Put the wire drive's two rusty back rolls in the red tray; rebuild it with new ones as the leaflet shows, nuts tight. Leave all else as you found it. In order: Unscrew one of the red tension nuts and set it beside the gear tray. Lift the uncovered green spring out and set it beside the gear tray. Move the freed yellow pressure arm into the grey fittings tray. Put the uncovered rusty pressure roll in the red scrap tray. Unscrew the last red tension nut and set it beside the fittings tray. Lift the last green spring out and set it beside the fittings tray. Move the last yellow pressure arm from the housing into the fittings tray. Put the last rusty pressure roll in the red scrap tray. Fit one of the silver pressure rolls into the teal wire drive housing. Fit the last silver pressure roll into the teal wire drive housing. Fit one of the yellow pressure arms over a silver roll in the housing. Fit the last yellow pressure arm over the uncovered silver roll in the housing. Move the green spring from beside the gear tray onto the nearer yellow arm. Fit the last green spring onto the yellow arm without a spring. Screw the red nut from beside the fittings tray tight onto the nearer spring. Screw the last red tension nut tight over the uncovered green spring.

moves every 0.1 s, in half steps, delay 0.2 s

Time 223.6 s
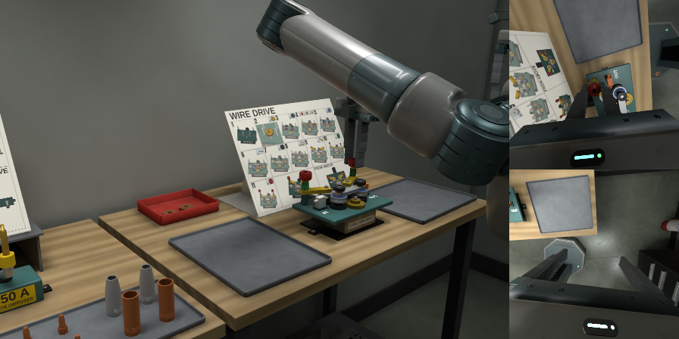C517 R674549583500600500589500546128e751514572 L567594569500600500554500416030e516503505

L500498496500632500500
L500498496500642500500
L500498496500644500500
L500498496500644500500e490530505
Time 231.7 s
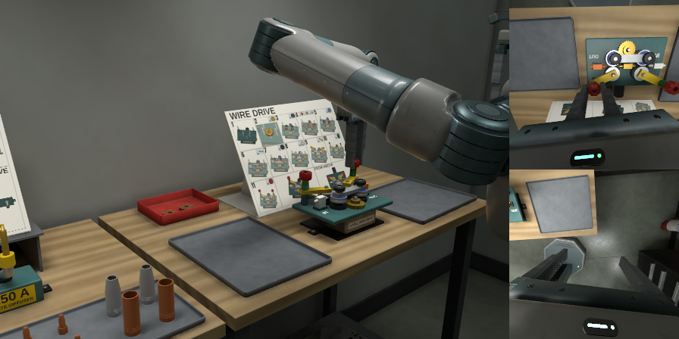C517 R674549583500600500589500546128e751514572 L567594569500600500425500434030e511514506

L500496496500646500500
L500496496500646500500
L500496496500648500500
L500496496500648500500e498524506
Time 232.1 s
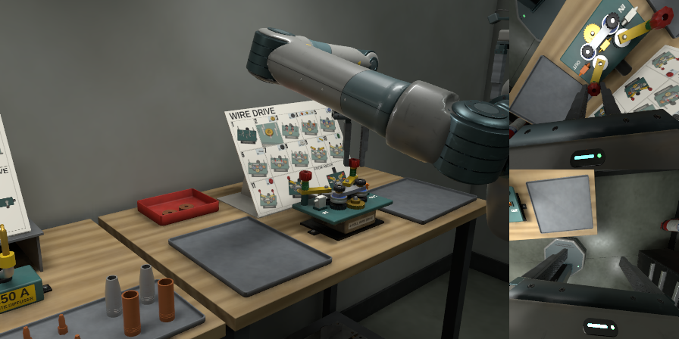C517 R674549583500600500589500546128e751514572 L567594569500600500401500511030e510518507

L500496496500646500500
L500496496500646500500
L500496496500646500500
L502496496500646500500e500520506
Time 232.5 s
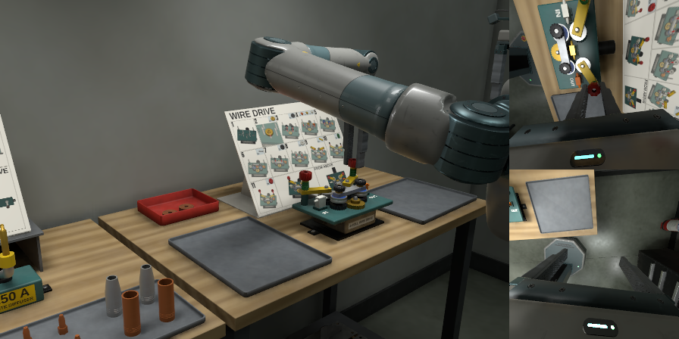C517 R674549583500600500589500546128e751514572 L567594569500600500450500587030e509524507

L502496496500646500500
L502496496500646500500
L502496496500646500500
L500496496500646500500e500516504
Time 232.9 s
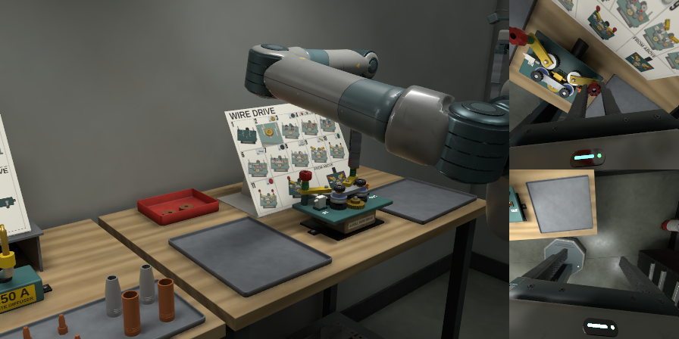C517 R674549583500600500589500546128e751514572 L567594569500600500530500595030e508527508

L500496496500646500500
L500496496500646500500
L500496496500640500500
L500496496500602500500
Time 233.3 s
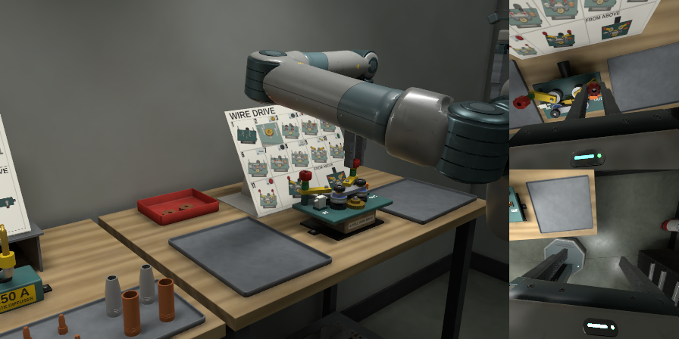C517 R674549583500600500589500546128e751514572 L567594570500600500586500551030e508529508

hold
L500496496500524500500
hold
hold
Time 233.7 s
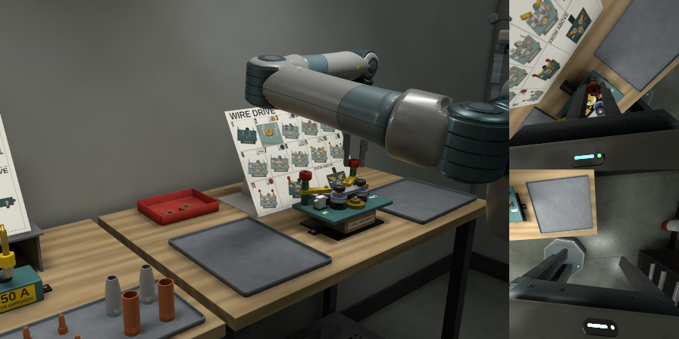C517 R674549583500600500589500546128e751514572 L567594570500600500600500492030e508531508

hold
L500496496500504500515
L500496496500504500512
hold
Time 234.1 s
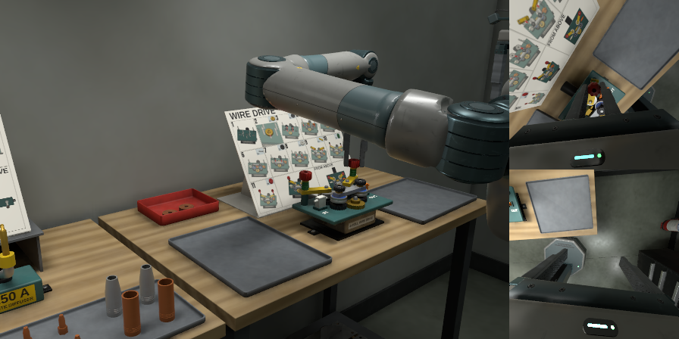C517 R674549583500600500589500546128e751514572 L567594569500600500599500490030e508531508

hold
L500486498
L500462496
L509434487500500500510
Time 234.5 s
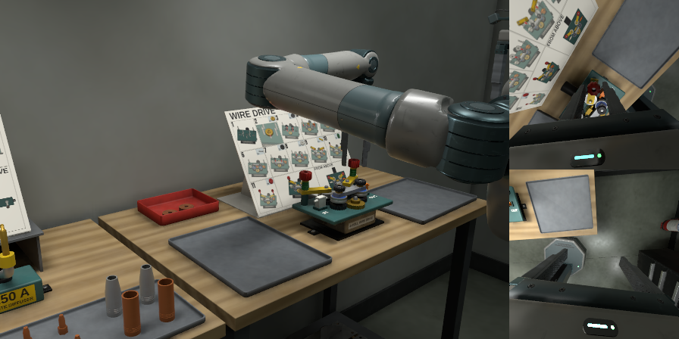C517 R674549583500600500589500546128e751514572 L567594569500600500599500488042e508531508

L522412469e508444494
L539402450500500500508
L552400433
L560412424
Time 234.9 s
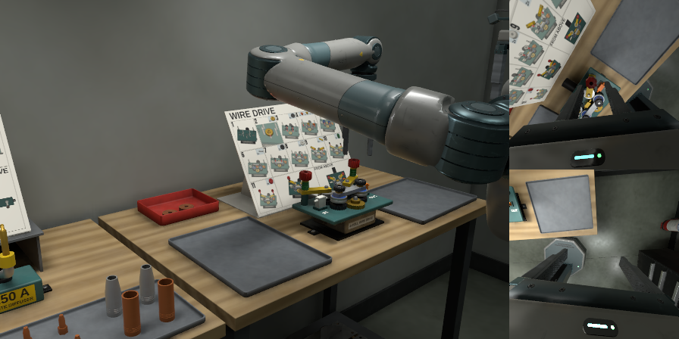C517 R674550583500600500589500546128e751514572 L569584567500600500599500488061e509526508

L558430427
L548458437
L533486454
L520504471
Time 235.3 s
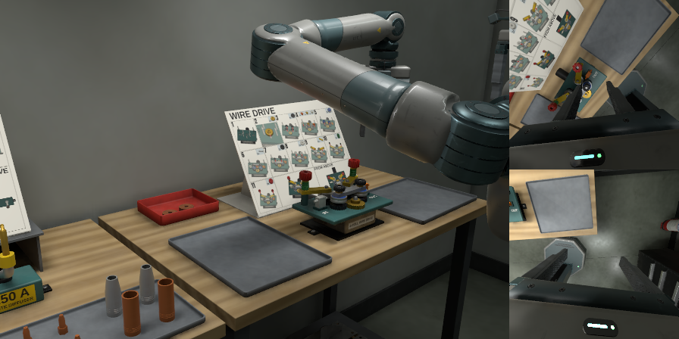C517 R674549583500600500589500546128e751514572 L579570556500600501599501488060e510516506

hold
L504504492
hold
hold
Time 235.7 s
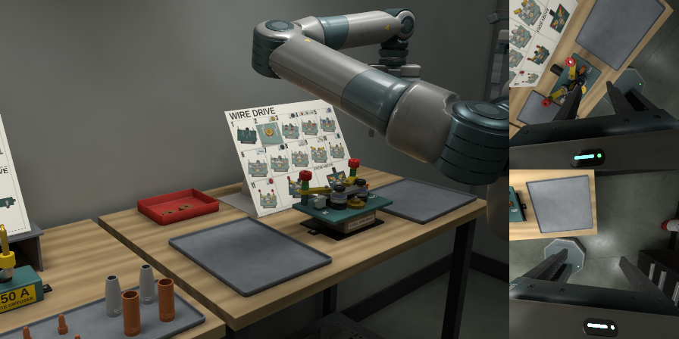C517 R674549583500600500589500546128e751514572 L582570551500600500599500488060e511515506

hold
hold
hold
hold
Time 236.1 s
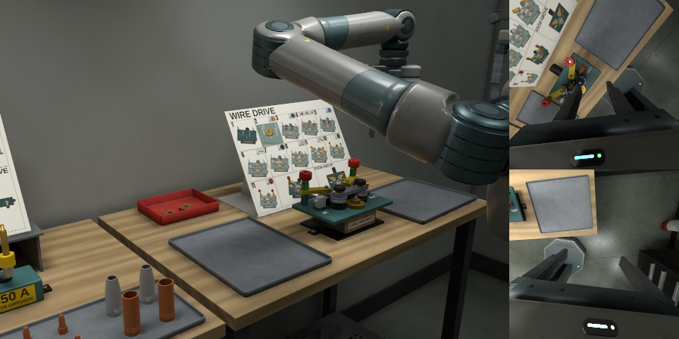C517 R674549583500600500589500546128e751514572 L582570551500600500599500488060e511515506

hold
hold
hold
hold
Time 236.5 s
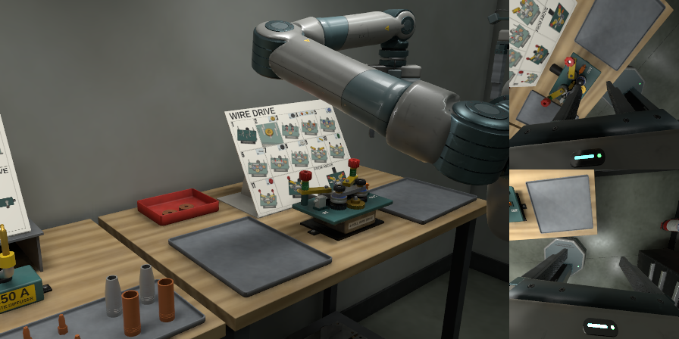C517 R674549583500600500589500546128e751514572 L582570551500600500599500488060e511515506

done
